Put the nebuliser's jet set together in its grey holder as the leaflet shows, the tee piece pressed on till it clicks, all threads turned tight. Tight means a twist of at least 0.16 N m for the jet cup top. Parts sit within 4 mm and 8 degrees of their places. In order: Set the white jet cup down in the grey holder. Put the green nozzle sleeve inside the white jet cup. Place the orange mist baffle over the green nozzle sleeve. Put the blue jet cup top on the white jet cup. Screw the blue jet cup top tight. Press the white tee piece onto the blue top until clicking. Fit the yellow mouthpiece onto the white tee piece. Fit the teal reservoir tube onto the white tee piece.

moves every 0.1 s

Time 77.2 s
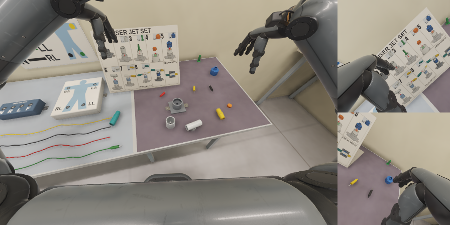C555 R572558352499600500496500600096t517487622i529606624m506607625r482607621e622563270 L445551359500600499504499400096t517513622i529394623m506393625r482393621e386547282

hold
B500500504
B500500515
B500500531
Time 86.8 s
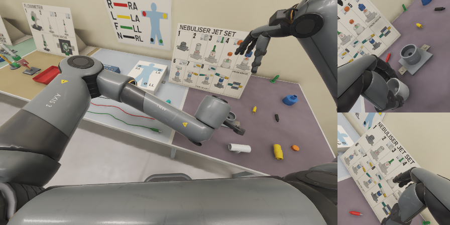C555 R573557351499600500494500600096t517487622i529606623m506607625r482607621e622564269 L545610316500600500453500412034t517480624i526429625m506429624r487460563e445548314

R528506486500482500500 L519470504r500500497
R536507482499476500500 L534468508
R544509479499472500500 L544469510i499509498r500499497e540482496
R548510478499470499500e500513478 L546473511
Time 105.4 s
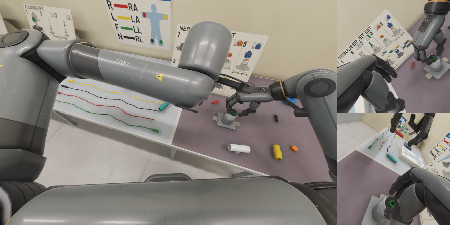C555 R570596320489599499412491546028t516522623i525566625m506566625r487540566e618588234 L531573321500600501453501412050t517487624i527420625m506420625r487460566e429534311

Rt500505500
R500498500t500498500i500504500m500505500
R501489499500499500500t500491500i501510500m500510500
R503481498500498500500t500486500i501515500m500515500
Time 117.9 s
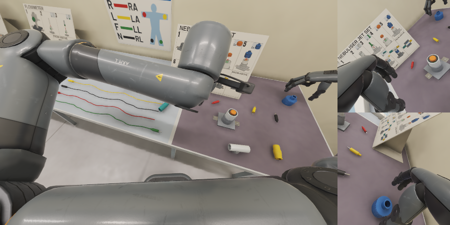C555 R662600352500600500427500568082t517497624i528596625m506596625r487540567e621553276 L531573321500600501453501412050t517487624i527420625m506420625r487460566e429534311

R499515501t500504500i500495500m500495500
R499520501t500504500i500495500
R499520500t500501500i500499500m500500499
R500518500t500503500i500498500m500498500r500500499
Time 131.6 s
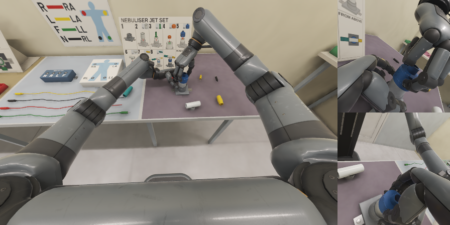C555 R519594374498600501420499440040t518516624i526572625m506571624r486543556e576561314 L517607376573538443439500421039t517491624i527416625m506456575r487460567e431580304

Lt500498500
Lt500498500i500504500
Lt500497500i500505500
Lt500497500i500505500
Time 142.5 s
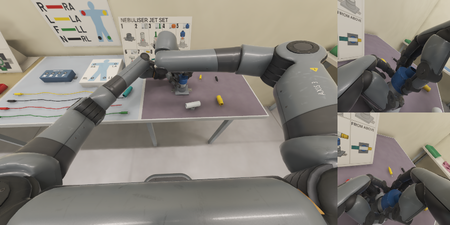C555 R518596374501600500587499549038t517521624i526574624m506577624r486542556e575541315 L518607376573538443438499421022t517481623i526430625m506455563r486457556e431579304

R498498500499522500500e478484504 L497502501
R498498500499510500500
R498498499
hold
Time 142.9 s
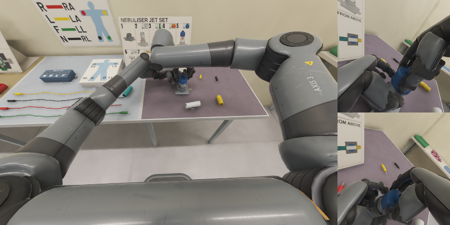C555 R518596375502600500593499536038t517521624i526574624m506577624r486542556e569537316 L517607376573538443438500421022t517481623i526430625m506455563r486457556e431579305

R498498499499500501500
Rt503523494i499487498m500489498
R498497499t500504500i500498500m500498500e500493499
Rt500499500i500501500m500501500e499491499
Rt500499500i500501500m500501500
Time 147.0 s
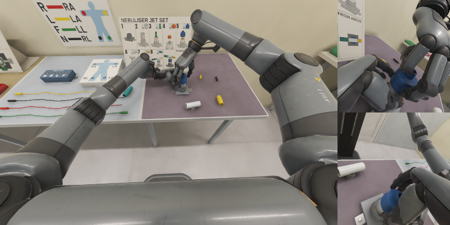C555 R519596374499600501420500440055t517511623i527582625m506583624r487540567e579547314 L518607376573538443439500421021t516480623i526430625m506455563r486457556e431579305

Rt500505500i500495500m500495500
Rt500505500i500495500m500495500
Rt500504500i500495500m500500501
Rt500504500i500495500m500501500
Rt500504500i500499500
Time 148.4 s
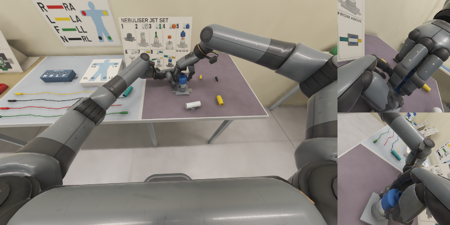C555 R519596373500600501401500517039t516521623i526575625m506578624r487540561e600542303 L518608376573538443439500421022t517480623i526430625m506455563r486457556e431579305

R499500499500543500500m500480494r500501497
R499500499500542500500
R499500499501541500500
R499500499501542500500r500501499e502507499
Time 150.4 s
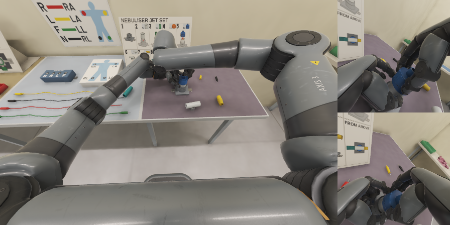C555 R517596375501600500590499544037t513521623i526572624m506579624r486543556e571535316 L517607376572538442438500422020t516479622i526428625m506455563r486457556e432579305

R500500498499509500500e490496502
L501503500
R499500498499502501500
hold
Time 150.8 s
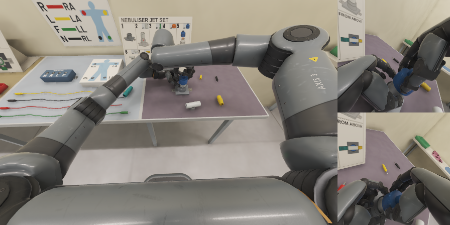C555 R518596375501600500593499538037t515521623i526572624m506578624r486543556e569534316 L517607377573538443438500421020t516478622i526429625m506455563r486457556e432578305

R499500499
Rt506521495i499491498m500488497 Lt502486497i499517495
Rt501502500i500499500m500499500 Lt500499500i500502500
Rt500499500i500501500m500501500 Lt500501500i500499500
Rt500499500i500501500m500501500 Lt500501500i500498500
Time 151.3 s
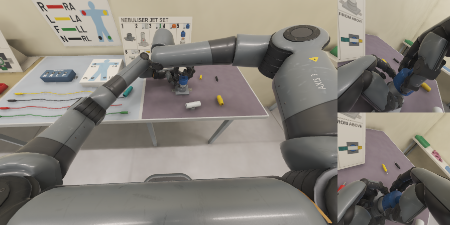C555 R518596375501600500593499537040t515520623i526574624m506580625r486543556e569534316 L517607377573538443438500421022t516480622i526428626m506455563r486457556e432579305

Rt500498500i500502500m500501500 Lt499501500i500498500
Rt500497500i500502500m500501500 Lt499502500i500498500
Rt501490500i501508501m500507500r500499503 Lt499508501i501493500m500501504r500501503
Rt501490500i501512501m500510500r500499505 Lt500511501i501493500m500500506r500501505
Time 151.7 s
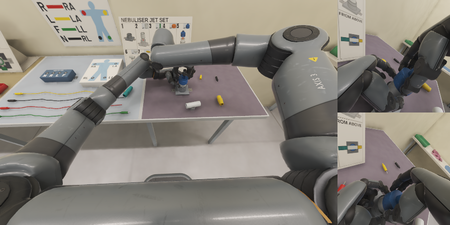C555 R517596374501600499593500537048t515516623i526578624m506583625r486543557e569534316 L517608377573538443439500421027t517483623i526424626m506455564r486457557e431579304

Rt501493500i501510500m500507500r500499505 Lt500510501m500500506r500501505
Rt501498500i500503500m500501500r500499505 Lt500503500i500498499m500500506r500501505
Ri500497500m500496500r500499505 Lt500498500m500500505r500501505
Rm500495500r500499504 Lm500501505r500501504
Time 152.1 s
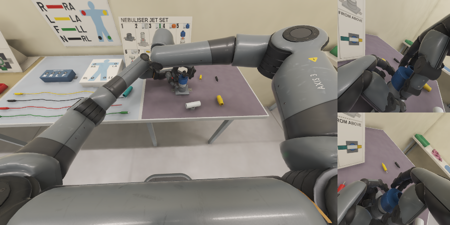C555 R517596374501600499593500536062t516509623i527586625m506590625r487541563e569534316 L517608376573538443439500421037t517491623i527419625m506456571r487459563e431579304

Rm500495500r500499503 Lr500501503
hold
R499500500 L499500500
hold
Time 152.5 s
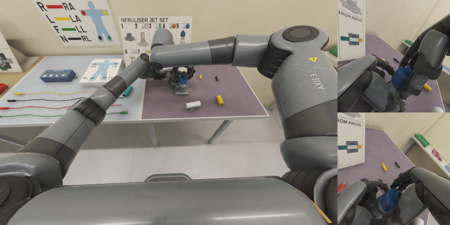C555 R517596374501600499593500536058t517510623i527583625m506584625r487540567e569534316 L517608376573538443439500421035t517489623i527419625m506457575r487460567e431579304

R501500500 L500500500
hold
hold
hold
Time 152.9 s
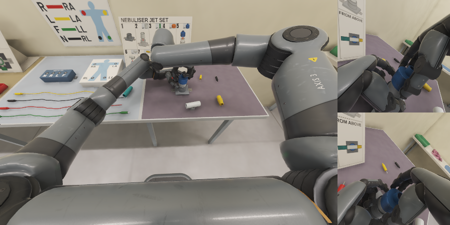C555 R517596374501600499593500536057t517510623i527583625m506584625r487540567e569534316 L517608376573538443439500421035t517489623i527419625m506457575r487460567e431579304

hold
R500499499 L500499499
hold
L500499499
hold
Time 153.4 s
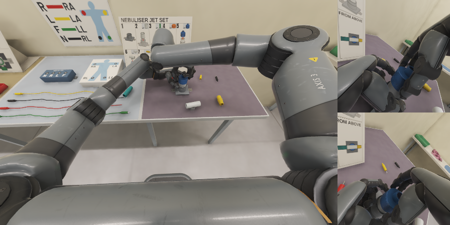C555 R517596374501600499593500536057t517510623i527583625m506584625r487540567e569534316 L517608376573538443439500421035t517489623i527419625m506457575r487460567e431579304

hold
L493496505
L485492511
L479489516
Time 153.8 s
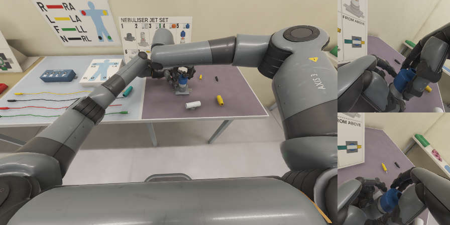C555 R517596374501600499593500536057t517510623i527583625m506584625r487540567e569534316 L514606378573538443439500421035t517489623i527419625m506457575r487460567e431578305

L477488518
L480490516
L486492511
L493496505
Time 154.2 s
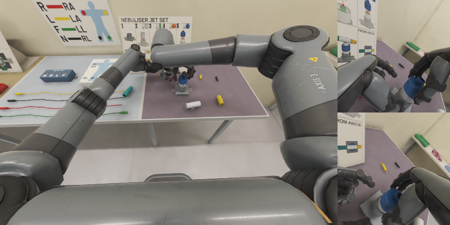C555 R517596374501600499593500536057t517510623i527583625m506584625r487540567e569534316 L506602385573538443439500421035t517489623i527419625m506457575r487460567e435572308

hold
hold
hold
R500500500 Lt500502501i500496501m500500504
Lt500510501i501488501m500494522
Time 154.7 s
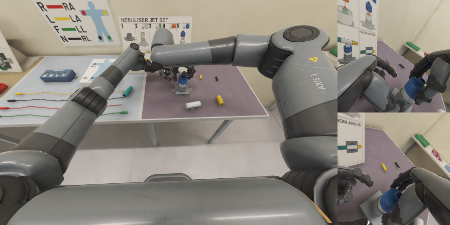C555 R517596374501600499593500536057t517510623i527583625m506584625r487540567e569534316 L505601385573538443439500421036t517489624i527418625m506457576r487460567e435571308

Lt500518500i502484501m500471543
Lt500520498i502481498m500448542
Lt500514497i501487497m500448525
Lm500463506
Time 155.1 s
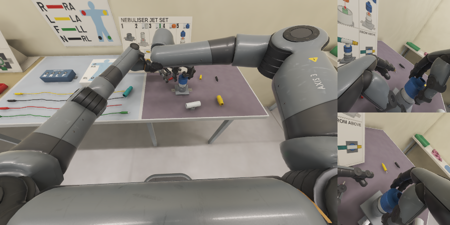C555 R517596374501600499593500536057t517510623i527583625m506584625r487540567e569534316 L505602385573538443439500421095t516511622i529395624m506404625r487460567e435571308

Lm500483500
hold
hold
Lm500499500
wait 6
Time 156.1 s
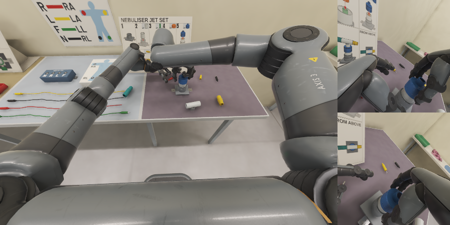C555 R517596374501600499593500536057t517510623i527583625m506584625r487540567e569534316 L505602385573538444439500421096t516513622i529394623m506393625r487460567e435571308

R500488500e499488498 L500488500t500488502i499511502m500505500
R501475500e498476496 L500474500t500482502i498516502m500511500
R505463499500497500500e503464491 L501458498501499501500t500483501i499515501m500512500
R512460499500492500500e512466488 L502449495502497503500t500489500i499511500m500512500
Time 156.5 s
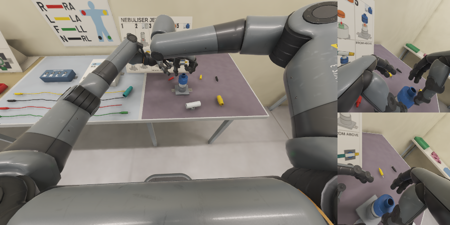C555 R519585374501600499592500540057t517510623i527583625m506584625r487540567e569525314 L506589385573539445440500420071t516495624i527410625m506404625r487460567e430569308

R525464499500484500500 L505449489504494507500i500503500m500511500
R536472499500478500500 L509455483507491510500i500503500m500505500e458482490
R543475500500474500500 L513463477509488513500m500505500e456471488
R547476500499471500500 L518473470510485518500e461461488
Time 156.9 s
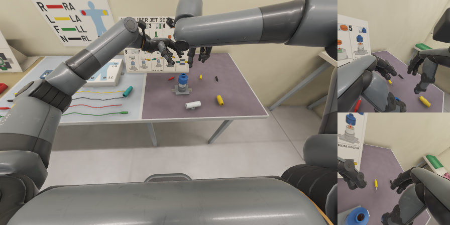C555 R534572374501600500573500568057t517510623i527583625m506584625r487540567e587517305 L509572378572557461453499412062t516492623i527414625m506413625r487460567e413561304

R549477499499469500500 L520481465510482521500m500502500e470454489
R552481499500467501500 L523489461509481523500e485456494
R555486499500465501500 L525494459508480525500e505464503
R559491500500464500500 L528496459507478527500e524468513
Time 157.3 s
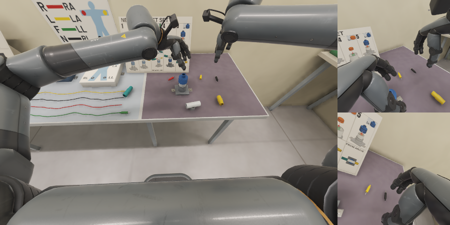C555 R554565375500600500537500593057t517510623i527583625m506584625r487540567e609517285 L517568365557581485476499403061t516492623i527414625m506414625r487460567e406542302

R561498500499462500500 L528499460505477529500e544465520
R557501500499464501500 L528506462502477530500
R551503500500468501500 L527516463500478529500
R539502500501476500500 L522532468498482525500
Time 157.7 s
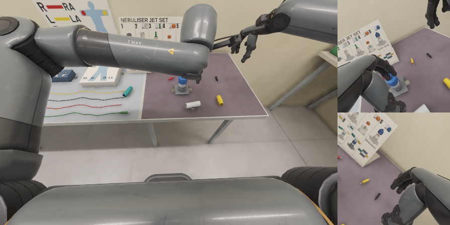C555 R580565375500600500482500598057t517510623i527583625m506584625r487540567e619521268 L528573347516599502513500401061t516492623i527414625m506414625r487460567e429529310

R526502500500483500500 L516547476497486520500
R512501501500491500500 L508553486498491512500e539514506
L503551494499496506500e519518504
L501540498e510515502
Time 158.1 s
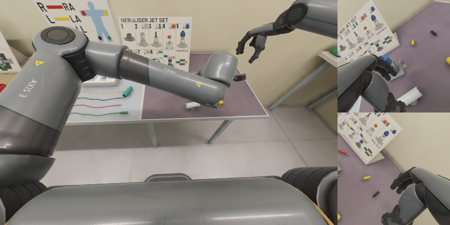C555 R585566375499600500470499596057t517510623i527583625m506584625r487540567e620521265 L531595342500600500524500403061t516492623i527414625m506414625r487460567e446534313

L501528498
R501499499 L501515499
hold
hold
hold
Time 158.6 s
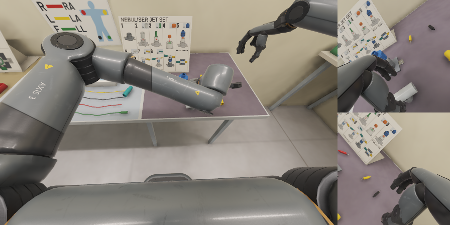C555 R585565375500600500471499596057t517510623i527583625m506584625r487540567e620521265 L531600342500600500524500403061t516492623i527414625m506414625r487460567e448536313

L499509498t500495500i500504500m500505500
L499519497
L500522497t500495500i500504500m500505500
L500518499i500501500m500501500
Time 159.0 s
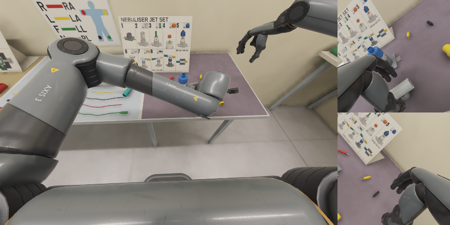C555 R585565375500600500471500596057t517510623i527583625m506584625r487540567e620521265 L531607341500600500524500403052t516488623i527418625m506419625r487460567e448539314

L500510500t501488499i500506499m500506499r500500498
Lt500497500i500502500m500502500r500499500
Lt500502500m500499500r500500501
L500500499m500498500r500500501
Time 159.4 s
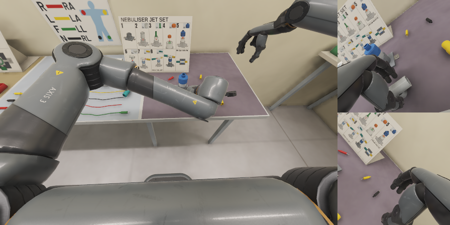C555 R585565375500600500471500596057t517510623i527583625m506584625r487540567e620521265 L531609341500600500524500403045t517483623i526421625m506422625r487460566e448541314

Lt500498500i500503500m500503500
L499502500i500505500m500505500
L499503500t500495500i499505500m500505500
L499502500t500496500i499506500m500505500
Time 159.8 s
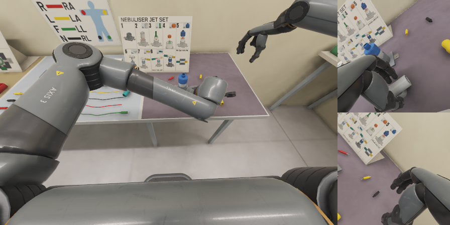C555 R585565375500600500471500596057t517510623i527583625m506584625r487540567e620521265 L531610341500600500524500403041t517482623i526424625m506425624r487460567e448541314

Lt500496500i499506500m500505500
Li499506500m500505500
Lt500497500i499506500m500505500
Lt500496500i499506500m500505500
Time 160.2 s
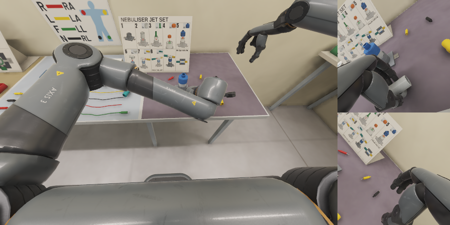C555 R585565375500600500471500596057t517510623i527583625m506584625r487540567e620521265 L531610341500600500524500403029t517477623i525432625m506431624r487460567e448541314

Lt500496500i499506500m500505500
Lt500496500i499506500m500505500
Lt500499500i500502499m500501500
Lt501486496i499508497m500505497r500500499
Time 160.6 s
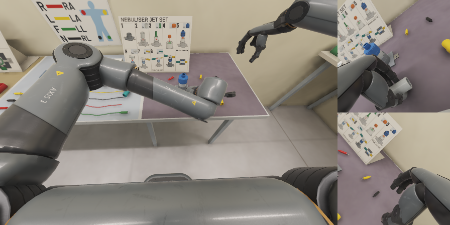C555 R585565375500600500471500596057t517510623i527583625m506584625r487540567e620521265 L531610341500600500524500403023t517476624i525437625m506435625r487460567e448541314

Lt503471490i499514494m500512494r500500497
Lt505462484i498519493m500517492
Lr500500497
L500499500i498521492m500517492r500500497
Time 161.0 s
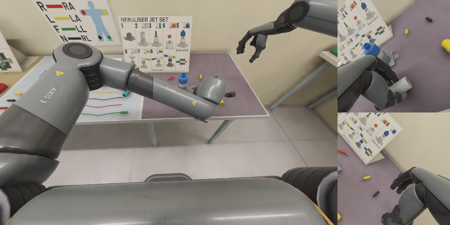C555 R585565375500600500471500596057t517510623i527583625m506584625r487540567e620521265 L531610341500600500524500403019t516473623i525437625m506436624r487460564e448541314

L500490500r500500497
L499479502r500500497e498486499
L497468508500501500500
L494460516500502500500r500499497
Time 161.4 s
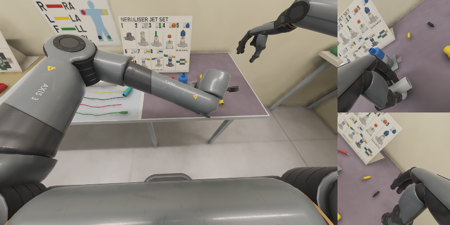C555 R585565375500600500471500596057t517510623i527583625m506584625r487540567e620521265 L530602342500600500523500403019t516473623i525437625m506436624r487460560e447536313

L492454524500503500500
L490452530500503501500
L489454534500504501500m500517493r500499499e490480496
L489458537500505500500e491482496
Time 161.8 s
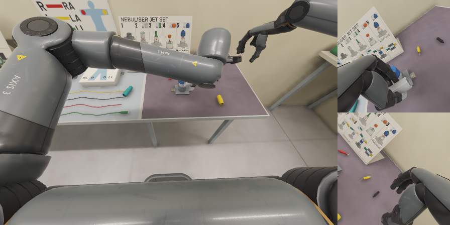C555 R585565375500600500471499596057t517510623i527583625m506584625r487540567e620521265 L527582355499600500518500402019t516473623i525437625m506436624r487458558e442529312

L488468540500505500500e493489497
L487480541500504500500e496496499
L488493536501504500500
L491504527501503500500
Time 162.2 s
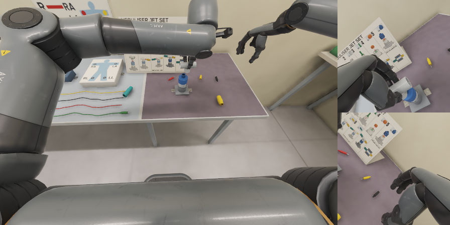C555 R585566375500600500471500596057t517510623i527583625m506584625r487540567e620521265 L521573371499600500511500401019t516473623i525437625m506436624r487458557e440527311

L495513515
L498515506
L499511501
hold
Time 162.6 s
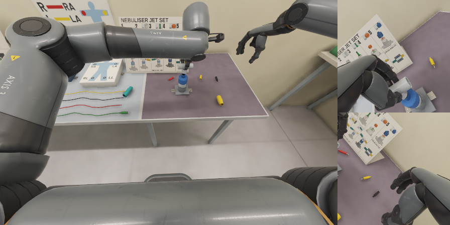C555 R585566374500600500471500596057t517510623i527583625m506584625r487540567e620521265 L520579375499600500510500401019t516473623i525437625m506436624r487458557e439530312

hold
L500499499500501500500
hold
L500500500500500500500
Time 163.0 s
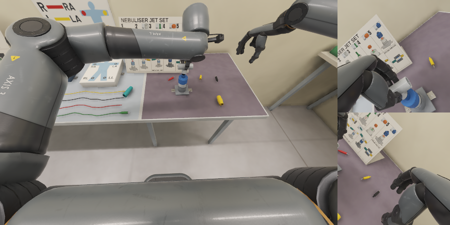C555 R585566375500600500471500596057t517510623i527583625m506584625r487540567e620521265 L520579375499600500509500400019t516473623i525437625m506436624r487458557e439530312

L500501500
L499504500500500499500
L498508500500501499500
L498506500
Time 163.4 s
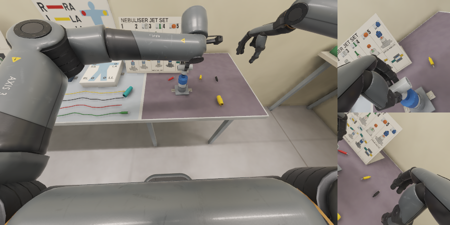C555 R585566375500600500471499596057t517510623i527583625m506584625r487540567e620521265 L520581375500600500509500400019t516473623i525437625m506436624r487458557e438531312

hold
L500500500
hold
L500501500
L499505500
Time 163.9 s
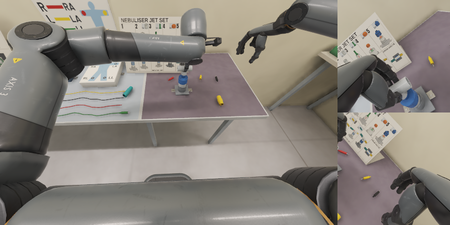C555 R585566375500600500471500596057t517510623i527583625m506584625r487540567e620521265 L519581375500600500509500400019t516473623i525437625m506436624r487458557e438531312

L499510500501501499500
L500512500
L500511500
L500506499
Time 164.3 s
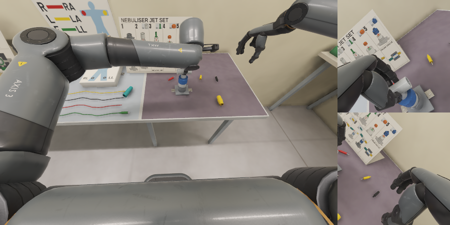C555 R585566375500600500471500596057t517510623i527583625m506584625r487540567e621521265 L519586376501600501508501400019t516473623i525437625m506436624r487458557e437534313

hold
hold
hold
L500507500e501499500
L500512500
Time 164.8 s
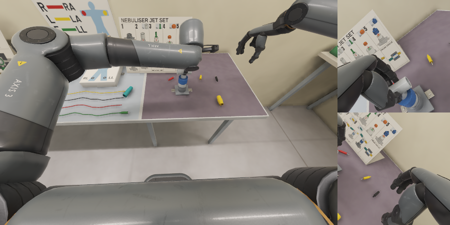C555 R585565375500600501471499596057t517510623i527583625m506584625r487540567e621521266 L519586376501600502508502400019t516473623i525437625m506436624r487458557e437533313

L500517499499499500500
L500521500
L499521500
L499519500
L499514500
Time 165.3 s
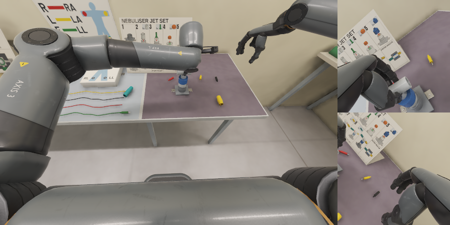C555 R585565375500600501471499596057t517510623i527583625m506584625r487540567e621521267 L520587376502600503509503400020t516473623i525437625m506436624r487458557e438534314

L499507500
L500502500
L500498500
L500497499
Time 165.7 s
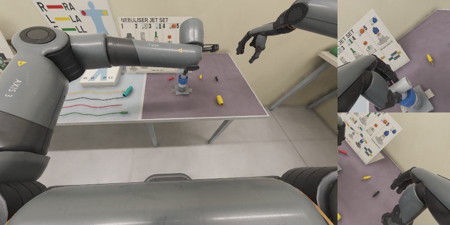C555 R585565375500600500471500596057t517510623i527583625m506584625r487540567e620521265 L519586375501600501509501400019t516473623i525438625m506436624r487458557e437533312

hold
hold
hold
L500499500
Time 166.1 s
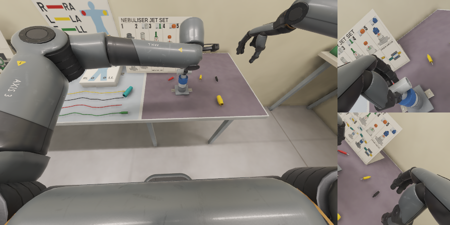C555 R585565375500600500471499596057t517510623i527583625m506584625r487540567e620521265 L519586375501600501509501400019t516473623i525438625m506436624r487458557e437533312

hold
L500500500500499501500
hold
L500500501
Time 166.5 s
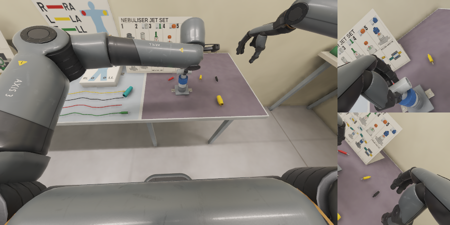C555 R585565375500600500471500596057t517510623i527583625m506584625r487540567e620521265 L519586375500600501510501400019t516473623i525438625m506436624r487458557e438533313

hold
hold
Lt505465486i498519492r500499499
Lt502482495i499509497m500508497
Lt500501500i500500501m500501500r500501500
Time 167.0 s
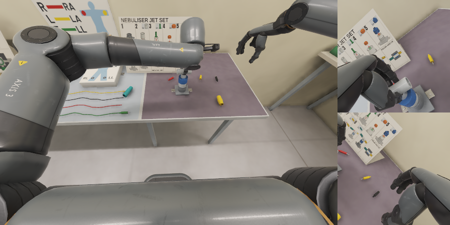C555 R585565375500600500471500596057t517510623i527583625m506584625r487540567e620521265 L519586376500600501510501400020t516474623i525437625m506436625r486457556e438533313

Li500499500m500499500r500501501
Lt500501500i500499500m500498500
Lt500501499i500498499m500498499
Lt500502500i500497500m500497500
